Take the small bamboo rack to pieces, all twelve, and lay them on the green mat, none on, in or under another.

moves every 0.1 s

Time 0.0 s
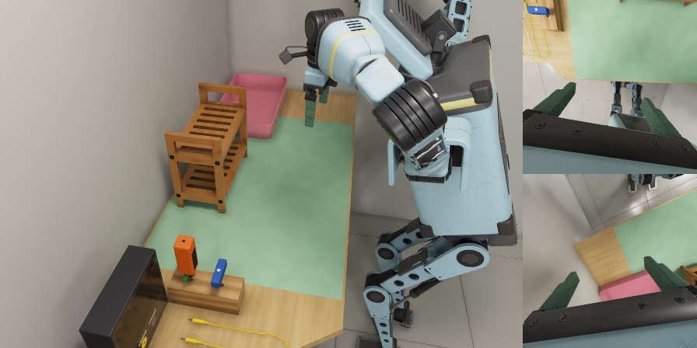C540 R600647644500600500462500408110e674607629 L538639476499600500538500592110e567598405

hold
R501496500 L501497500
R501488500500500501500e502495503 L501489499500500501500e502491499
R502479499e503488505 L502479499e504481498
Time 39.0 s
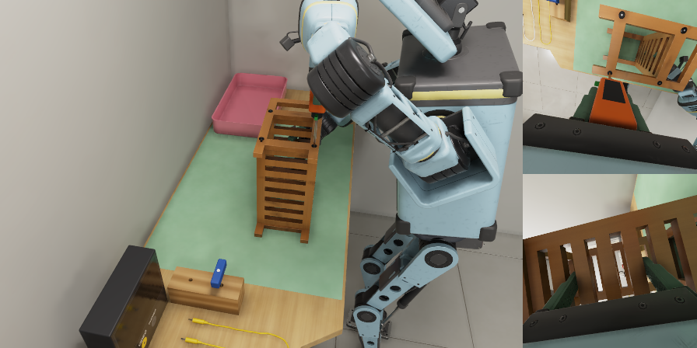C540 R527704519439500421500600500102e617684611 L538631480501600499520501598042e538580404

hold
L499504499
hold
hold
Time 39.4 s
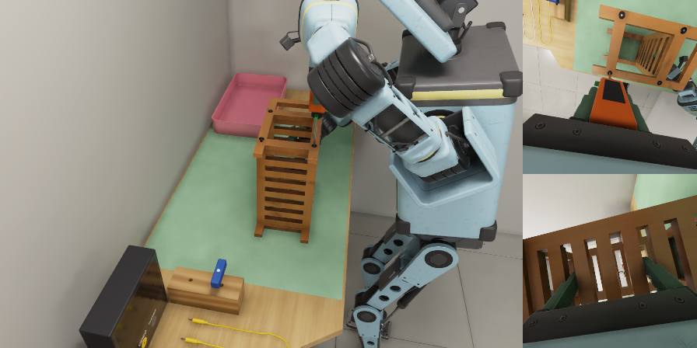C540 R527704519439500421500600500102e617684611 L538631480501600499520501598042e538580404

hold
hold
hold
hold
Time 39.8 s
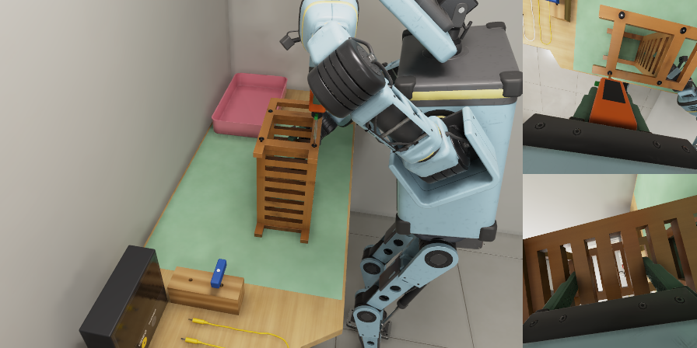C540 R527704519439500421500600500102e617684611 L538630480501600499520501598042e538580404

L499505500
hold
hold
L499505499
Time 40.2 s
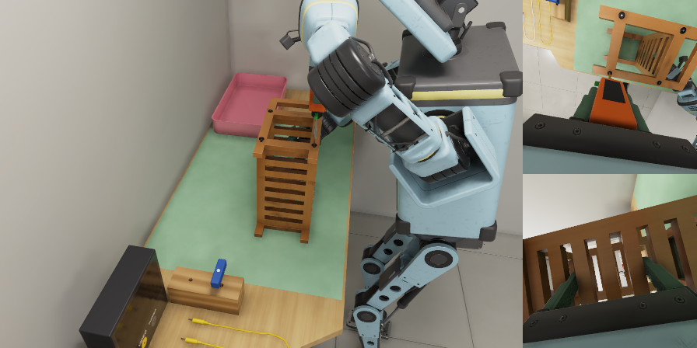C540 R527704519439500421500600500102e617684611 L538630480501600499520501598042e538580404

hold
L499505500
L500505500
hold
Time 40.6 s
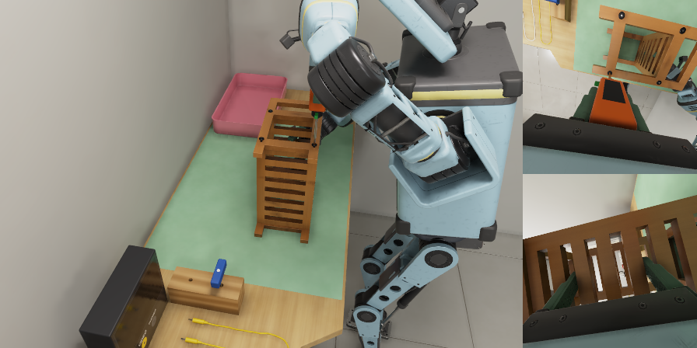C540 R527704519439500421500600500102e617684611 L538630480501600499520501598042e538580405

L499505499
hold
hold
hold
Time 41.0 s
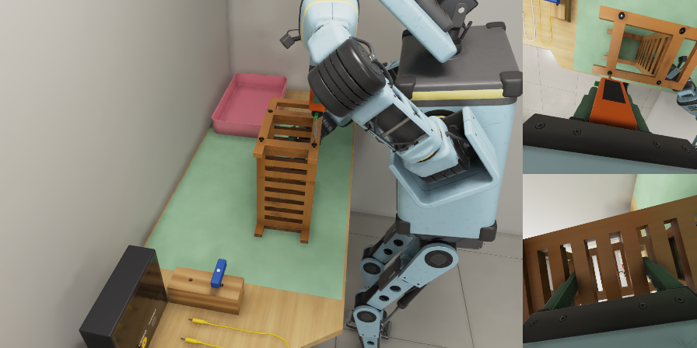C540 R527704519439500421500600500102e617684611 L538630480501600499520501598042e538580404

L499505500
hold
hold
hold
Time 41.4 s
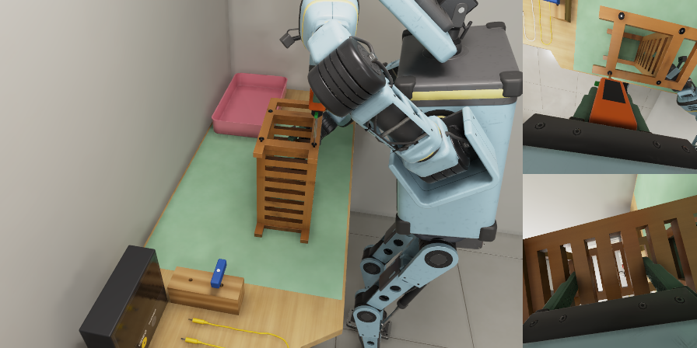C540 R527704519439500421500600500102e617684611 L538629480501600499520501598042e538580405

L500505499
hold
hold
hold
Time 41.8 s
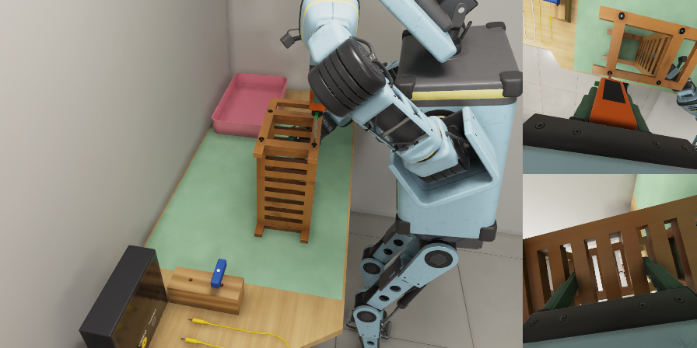C540 R527704519439500421500600500102e617684611 L538630480500600499520501598042e538580404

hold
hold
L499506499
hold
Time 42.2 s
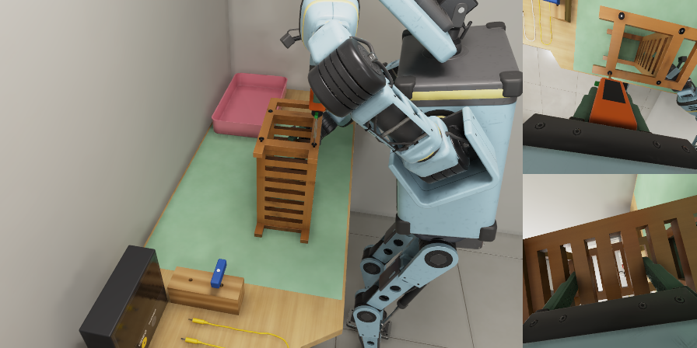C540 R527704519439500421500600500102e617684611 L538630480500600499520501598042e538580404

hold
hold
R500502499 L498502500
L496499500
